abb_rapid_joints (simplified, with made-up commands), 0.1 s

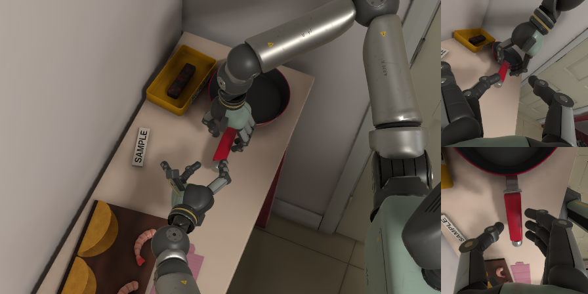R joints -12 117 2 118 -67 18 -37, 400 -472 955, 0 0 -100, -95 31 0, 37, tips 0 -28 145, 23 26 146, 0 27 146, -23 27 146. L joints 97 -4 -123 79 23 26 -141, 442 -340 1030, -31 -92 -23, -85 16 50, 49, tips 0 34 144, 23 -102 130, 0 -32 146, -23 -103 129. Torso joints 694. Base. Camera 487 479 2426, -4 -53 -85, -100 -3 7
T_ROB_R: MoveAbsJ [-11.8,117.1,1.6,117.9,-67.0,17.8,-36.8], v10, fine, tool0;
T_ROB_R: g_MoveTo 37.1;
T_ROB_R: Set_thumb [0.0,-28.1,145.0];
T_ROB_R: Set_index [23.0,26.1,146.5];
T_ROB_R: Set_middle [0.0,26.6,146.4];
T_ROB_R: Set_ring [-23.0,26.8,146.2];
T_ROB_L: MoveAbsJ [96.6,-3.8,-122.6,78.8,22.9,26.0,-141.3], v10, fine, tool0;
T_ROB_L: g_MoveTo 48.8;
T_ROB_L: Set_thumb [0.0,34.0,144.4];
T_ROB_L: Set_index [23.0,-102.1,129.6];
T_ROB_L: Set_middle [0.0,-32.4,146.1];
T_ROB_L: Set_ring [-23.0,-102.8,129.1];
Set_torso [693.7];
Set_base [0.0,0.0,0.0];

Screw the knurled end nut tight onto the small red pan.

T_ROB_R: MoveAbsJ [-7.6,119.6,1.7,117.7,-69.5,22.4,-37.3], v300, fine, tool0;
T_ROB_R: g_MoveTo 58.3;
T_ROB_R: Set_thumb [0.0,-39.7,145.0];
T_ROB_R: Set_index [23.0,37.7,146.5];
T_ROB_R: Set_middle [0.0,38.7,146.4];
T_ROB_R: Set_ring [-23.0,38.8,146.2];
T_ROB_L: g_MoveTo 49.5;
T_ROB_L: Set_thumb [0.0,34.2,144.4];
T_ROB_L: Set_index [23.0,-101.8,129.9];
T_ROB_L: Set_middle [0.0,-32.7,146.2];
T_ROB_L: Set_ring [-23.0,-102.8,129.3];
